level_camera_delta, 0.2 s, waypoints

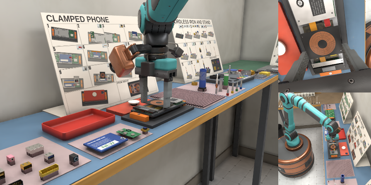R 44 201 715, 0 100 0, 76 0 -65, 69. Camera 248, 0 24 97, 100 1 0

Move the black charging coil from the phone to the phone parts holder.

R501483521500500500494
